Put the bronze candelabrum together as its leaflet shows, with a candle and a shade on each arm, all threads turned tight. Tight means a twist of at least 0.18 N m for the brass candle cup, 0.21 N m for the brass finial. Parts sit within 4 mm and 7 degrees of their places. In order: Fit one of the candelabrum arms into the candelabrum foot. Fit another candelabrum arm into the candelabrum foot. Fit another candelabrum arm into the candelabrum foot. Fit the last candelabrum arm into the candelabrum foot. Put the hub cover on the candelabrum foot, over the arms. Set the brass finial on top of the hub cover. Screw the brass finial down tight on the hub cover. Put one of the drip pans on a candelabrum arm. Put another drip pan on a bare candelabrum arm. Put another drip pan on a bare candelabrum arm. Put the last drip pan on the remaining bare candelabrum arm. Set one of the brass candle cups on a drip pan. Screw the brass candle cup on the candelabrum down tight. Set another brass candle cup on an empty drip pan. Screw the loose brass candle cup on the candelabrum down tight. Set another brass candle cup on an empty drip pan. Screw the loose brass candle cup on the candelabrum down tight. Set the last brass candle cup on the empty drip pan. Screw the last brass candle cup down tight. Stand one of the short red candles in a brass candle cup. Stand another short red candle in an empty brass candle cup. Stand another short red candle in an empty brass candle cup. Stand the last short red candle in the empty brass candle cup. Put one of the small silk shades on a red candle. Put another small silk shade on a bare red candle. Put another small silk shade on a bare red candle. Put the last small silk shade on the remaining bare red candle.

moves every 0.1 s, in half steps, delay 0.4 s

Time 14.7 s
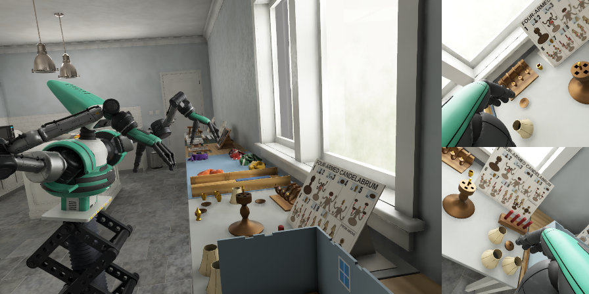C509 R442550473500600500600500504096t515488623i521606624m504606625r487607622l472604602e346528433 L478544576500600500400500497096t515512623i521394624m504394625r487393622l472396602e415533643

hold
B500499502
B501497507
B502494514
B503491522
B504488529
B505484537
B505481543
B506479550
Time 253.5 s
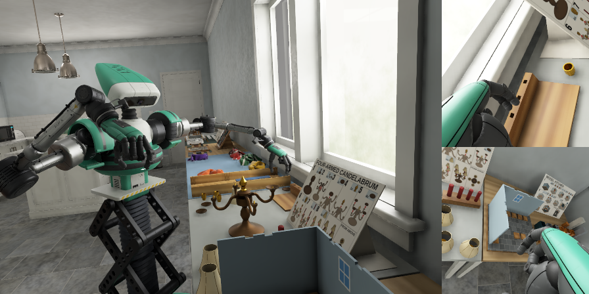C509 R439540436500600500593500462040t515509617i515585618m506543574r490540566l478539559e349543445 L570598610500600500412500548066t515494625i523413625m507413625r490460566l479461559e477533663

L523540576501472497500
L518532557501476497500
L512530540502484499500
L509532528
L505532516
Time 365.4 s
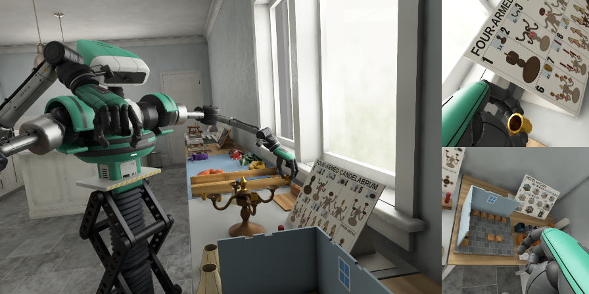C509 R443520402500600500593500462040t515509617i515585618m506543574r490540566l478539559e354524412 L567587559502600500416501554021t515471624i524434625m506435624r489457556l478459551e484517626

L443464432
L453470440
L463490455
L476506470
L487518484
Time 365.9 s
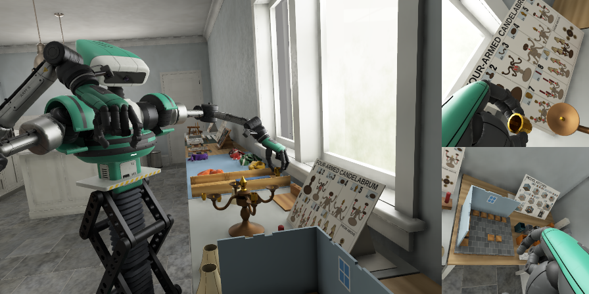C509 R443520402500600500593500462040t515509617i515585618m506543574r490540566l478539559e354524412 L552575540503600499416503554021t515471624i524434625m506435624r489457556l478459551e484515625

L495522496
L498516501
hold
hold
hold
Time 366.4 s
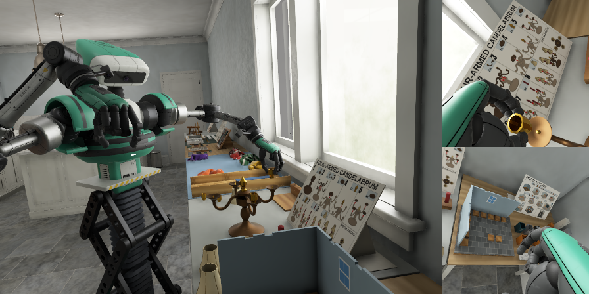C509 R443520402500600500593500462040t515509617i515585618m506543574r490540566l478539559e354524412 L546576533503600499416503554021t515471624i524434625m506435624r489457556l478459551e486516622

L502506499
L502516499
L502520499
L500520500
L500518500
L500514500
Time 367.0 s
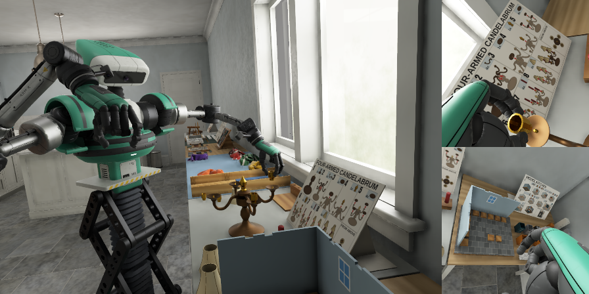C509 R443520402500600500593500462040t515509617i515585618m506543574r490540566l478539559e354524412 L547579533502600499416502554021t515471624i524434625m506435624r489457556l478459551e487517622

L500506500
hold
hold
hold
L498502501
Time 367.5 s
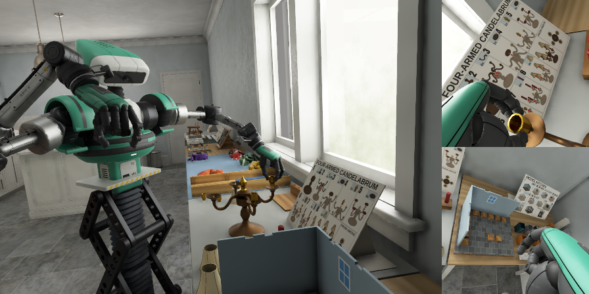C509 R443520402500600500593500462040t515509617i515585618m506543574r490540566l478539559e354524412 L547583533502600499416502554021t515471624i524434625m506435624r489457556l478459551e487518621

L498506501
L498508501
L500508500
L500510500
L500510500
L500508500
hold
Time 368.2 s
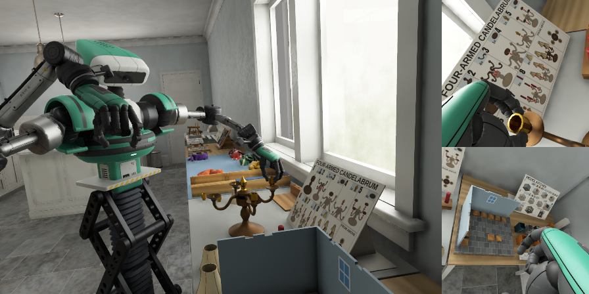C509 R443520402500600500593500462040t515509617i515585618m506543574r490540566l478539559e354524412 L547584533503600499416503554021t515471624i524434625m506435624r489457556l478459551e487518621

hold
L501500502500512500500
L501500502500526500500
L498500501500532500500
L498500501500532500500t500489497i499507498m500504499
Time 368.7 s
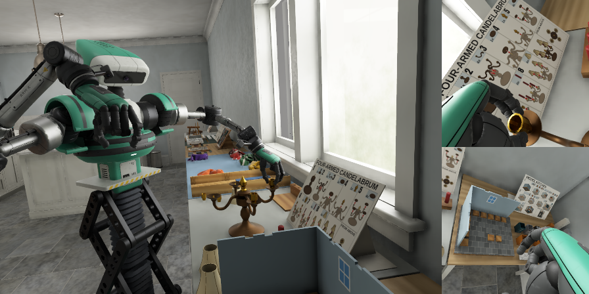C509 R443520402500600500593500462040t515509617i515585618m506543574r490540566l478539559e354524412 L547586533503600499416503554021t515471624i524434625m506435624r489457556l478459551e487519621

L498500501500532500500t500497499i500502499m500501499
L500500500500530500500t500501500i500499500m500499500
L500500500499520498500t500502500i500499500m500499500
Lt500502500i500499500m500498500
Lt500502500i500498500m500498500
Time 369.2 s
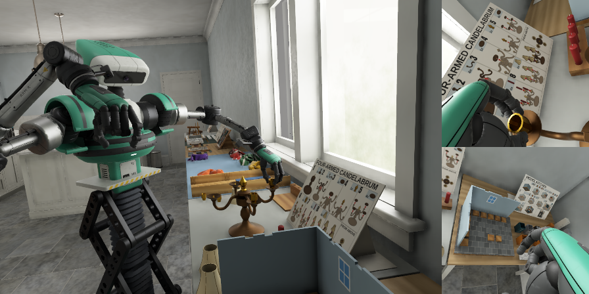C509 R443520402500600500593500462040t515509617i515585618m506543574r490540566l478539559e354524412 L547586533502600499430502572022t515471624i524434625m506435624r489457556l478459551e486518622

Lt500504500i500496500m500495500r500501501l500501501
Lt500504500r501503503l500501504
Lt500504500i500497500m501497501r500502506l500501503
L500498500501500502500r500501504l501502503
L500498500502494503500r500500503l501502503
